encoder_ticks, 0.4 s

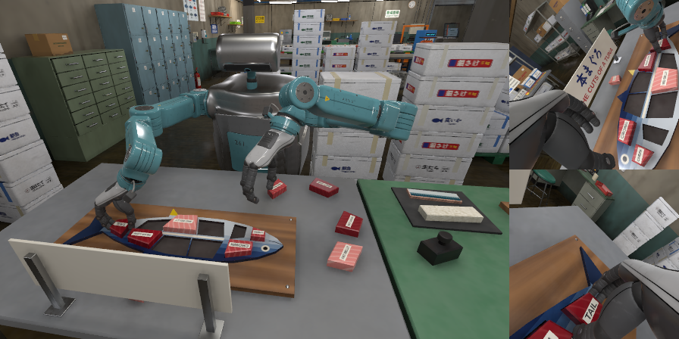R joints 108 8 -93 54 61 -107 116, 679 -169 38, 0 0 -100, 26 -97 0, 44, tips 15 14 125, 21 74 125, 4 73 126. L joints 120 52 -81 107 82 -76 37, 581 199 172, 1 0 -100, -94 34 -1, 45, tips 15 -16 124, 21 -77 126, 4 -77 126. Torso joints 153. Base. Camera 1042 372 492, -81 -33 -48, -37 93 -2
3280,2137,987,2663,2738,831,3373,44,15,14,125,21,74,125,4,73,126,3414,2635,1125,3264,2978,1181,2473,45,15,-16,124,21,-77,126,4,-77,126,153,0,0,2048

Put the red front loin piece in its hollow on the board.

3365,2143,997,2707,2775,804,3303,48,15,14,125,21,77,126,4,77,126,3416,2635,1127,3264,2979,1179,2473,45,15,-16,124,21,-77,126,4,-77,126,152,0,0,2048
